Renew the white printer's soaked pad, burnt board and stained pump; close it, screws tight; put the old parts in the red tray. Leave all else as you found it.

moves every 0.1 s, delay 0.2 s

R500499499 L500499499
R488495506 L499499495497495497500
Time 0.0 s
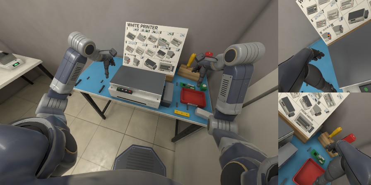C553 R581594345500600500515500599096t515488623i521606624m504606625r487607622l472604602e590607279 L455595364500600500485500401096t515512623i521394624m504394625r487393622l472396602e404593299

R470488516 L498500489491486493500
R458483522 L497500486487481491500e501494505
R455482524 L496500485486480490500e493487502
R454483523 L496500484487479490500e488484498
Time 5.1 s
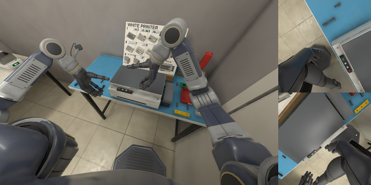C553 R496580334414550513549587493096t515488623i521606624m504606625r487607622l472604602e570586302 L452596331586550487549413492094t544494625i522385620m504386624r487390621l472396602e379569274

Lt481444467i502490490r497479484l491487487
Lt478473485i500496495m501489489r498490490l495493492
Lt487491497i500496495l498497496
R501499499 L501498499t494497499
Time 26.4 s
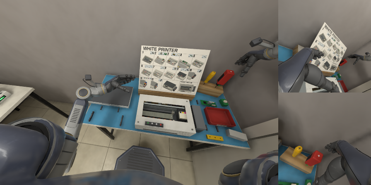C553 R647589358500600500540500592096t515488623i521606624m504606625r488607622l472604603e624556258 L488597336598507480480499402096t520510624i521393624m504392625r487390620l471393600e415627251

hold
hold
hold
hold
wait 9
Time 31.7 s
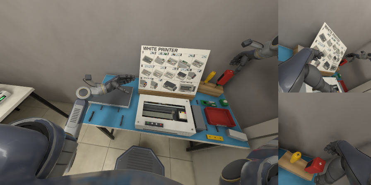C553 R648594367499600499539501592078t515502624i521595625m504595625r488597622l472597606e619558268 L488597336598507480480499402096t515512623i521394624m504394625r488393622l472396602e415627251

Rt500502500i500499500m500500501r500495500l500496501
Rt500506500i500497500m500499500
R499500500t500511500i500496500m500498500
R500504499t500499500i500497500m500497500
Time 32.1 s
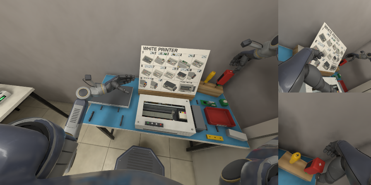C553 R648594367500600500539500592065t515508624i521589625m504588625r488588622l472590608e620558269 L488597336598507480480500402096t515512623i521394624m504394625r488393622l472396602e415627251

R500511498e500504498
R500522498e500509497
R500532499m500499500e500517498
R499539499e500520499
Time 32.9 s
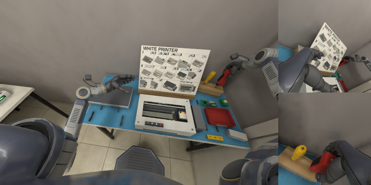C553 R649613367500600499539501592062t515508624i521586625m504585626r488586622l472588609e620566267 L488597336598507480480499402096t515512623i521394624m504394625r488393622l472396602e415627251

hold
R499499499
Rt500507500i500493500m500493500r500493500l500493500
Rt500513500i500488500m500488500r500488500l500487500
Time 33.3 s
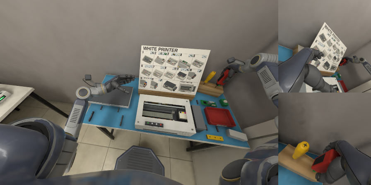C553 R649616367500600500539500592062t515508624i521586625m504585626r488586622l472588609e620568267 L488597336598507480480499402096t515512623i521394624m504394625r488393622l472396602e415627251

Ri500488500m500488500r500488500l500488500
Rt500511500i500488500m500487500r500488500l500488500
Rt500502500m500494500r500493500l500495500
Ri500499499m500499499r500495500l500496500
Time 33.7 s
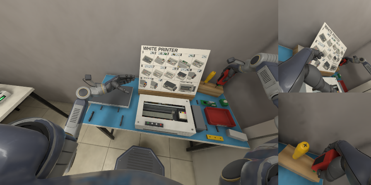C553 R649616367500600500539500592040t515519624i521574625m504574626r488575622l472576609e620568267 L488597336598507480480499402096t515512623i521394624m504394625r488393622l472396602e415627251

Rt501514497i500496498m500499498r500498500
Rt502526494i499491498m500496498r500497499
Rt502528492i499488497m500494498
Rt501524494i499487497m500492498r500496499l500499500
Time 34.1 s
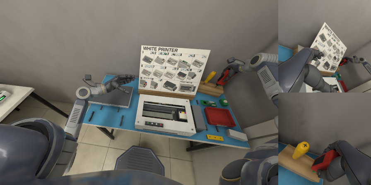C553 R649616367500600500539500592038t516519624i521572625m504572625r488570622l472570609e620568267 L488597336598507480480499402096t515512623i521394624m504394625r488393622l472396602e415627251

Ri500485497m501491498l500497500
Rt500523494
Rt500524494
hold
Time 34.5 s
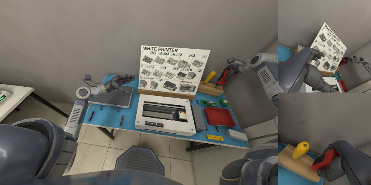C553 R649616367500600500539500592036t516521624i521572625m504572625r487570622l472569609e620568267 L488597336598507480480499402096t515512623i521394624m504394625r488393622l472396602e415627251

Rt500526493
Ri499485496
Rt500527492r501496499
Ri499484496m500491497
Rt500528491
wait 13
Rt499528492i500484496
hold
hold
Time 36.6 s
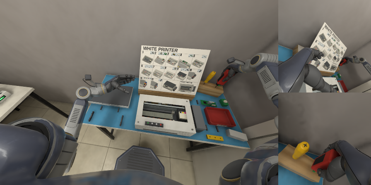C553 R649616367500600500539500592036t516521624i521572625m504572625r487570622l472568609e620568267 L488597336598507480480499402096t515512623i521394624m504394625r488393622l472396602e415627251

hold
hold
hold
hold
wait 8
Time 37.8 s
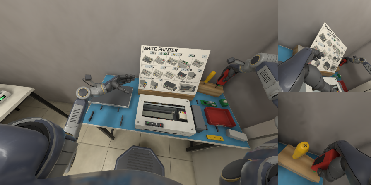C553 R649616367500600500539500592036t515521624i521572625m504572625r487570622l472568609e620568267 L488597336598507480480499402096t515512623i521394624m504394625r488393622l472396602e415627251

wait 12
Rt501528492m500491498
hold
hold
hold
hold
hold
hold
hold
hold
hold
hold
R499480499 L516501495
R499461499 L529502493
R499451499 L521500494
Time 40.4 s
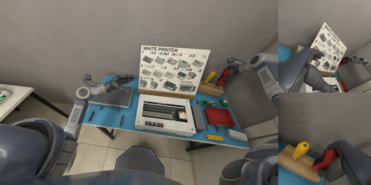C553 R649616367500600500539500592036t515521624i521572625m504572626r487570622l472568609e620568267 L488597336598507480480499402096t515512623i521394624m504394625r488393622l472396602e415627251

R498451498e497474506 L506500496
R497448498e496473507 L499500498
R493447497500499500500e495474505
R480457490e502479493 L498499499500500499500e498498500
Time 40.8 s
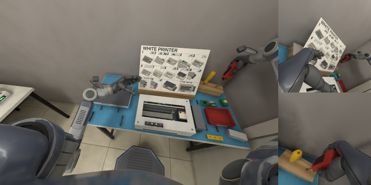C553 R649599367500600500539500592036t515520624i521572625m504572626r487570622l472567609e620560268 L496598334598507480480499402096t515512623i521394624m504394625r488393622l472396602e418628251

R466469483500498500500e508486481
R457483477500498500500e510493475 L499500498
R453493474500498500500e509497476
R451499474500497500500e508500477
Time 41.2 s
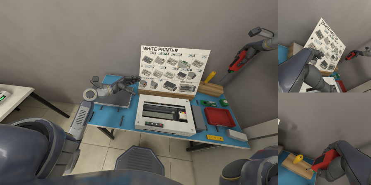C553 R641581363500600500537500593036t515521624i521572625m504572626r487570622l472567609e621551264 L496598334598507480480499402096t515512623i521394624m504394625r488393622l472396602e418628250

R450500476500497500500e506499481
R450501475499498501500e504498485
R451500475499498501500e502497490
R451500476500497501500t502528492i499485496m500491497e501496492
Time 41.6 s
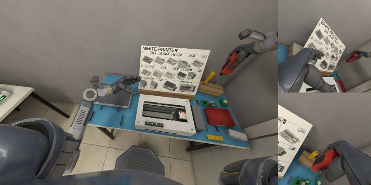C553 R620579353501600501534499594036t515521624i521572625m504572626r487570622l472567609e625550253 L496598334598507480479500402096t515512623i521394624m504394625r488393622l472396602e418628251

R450500477500497501500e500495496
R449500478500497500500e499496502
R448500481e499506512
R448500484499498501500
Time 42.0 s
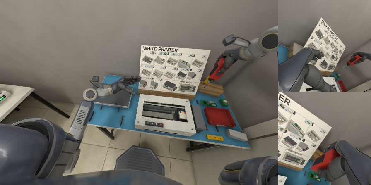C553 R599580343500600500530500595036t515521624i521572625m504572626r487570622l472567609e626548249 L496598334598506480480499402096t515512623i521394624m504394625r488393622l472396602e418628251

R447500486499497501500e494506526
R446500488500496500500e490507533
R446500491500497500500e486499536
R446499494500497500500e481491538
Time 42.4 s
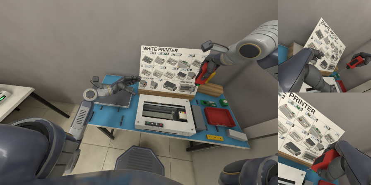C553 R576580336500600500527500596036t516520624i521572625m504572626r487570622l472567609e624549256 L496598334598506480480499402096t515512623i521394624m504394625r488393622l472396602e418628251

R446499495499497500500e478487538
R446500497499497500500e473486539
R446500499500497500500e468487539
R447499499500497500500e466490537
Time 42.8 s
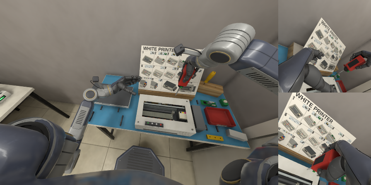C553 R553581333500600500522500598036t516520624i521572625m504572626r487570622l472567609e616547273 L496598334598506480480499402096t515512623i521394624m504394625r488393622l472396602e418628251

R447500499500497500500e462491535
R447500499500497501500e459493532
R450499498500497501500e460494527
R470499498501498500500e474496515
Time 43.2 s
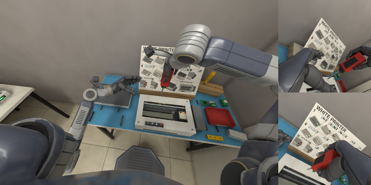C553 R529582333500600499518501598036t516520624i521572625m504572626r487570622l472567609e601542289 L496598334598506480480499402096t515512623i521394624m504394625r488393622l472396602e419628251

R490499498
hold
R503498499
hold
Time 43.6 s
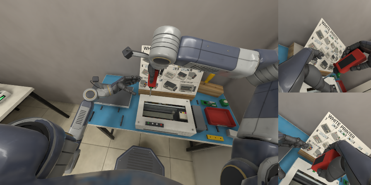C553 R516582333500600500515500599036t516520624i521572625m504572626r488570622l472567609e590540297 L496598334598506480480499402096t515512623i521394624m504394625r488393622l472396602e419628251

Rt500528492r501495498
R501499499 L500500499
hold
L501500499
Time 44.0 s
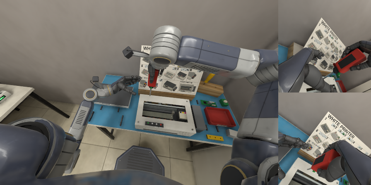C553 R516582333500600500515500599036t516520624i521572625m504572626r488569622l472567609e589540297 L496598334598506480480499402096t515512623i521394624m504394625r488393622l472396602e419628251

Rr500497499
hold
hold
B498501500
B488504500
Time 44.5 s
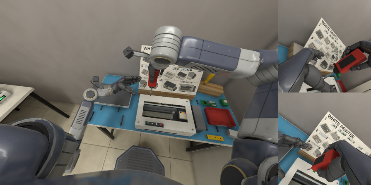C553 R516582333500600500515500599036t515520624i521572625m503572625r487570621l472567609e590540297 L496598334598506480480499402096t515512623i521394624m504394625r488393622l472396602e419628251

B473508500
B460512500
B452515500
B451516499
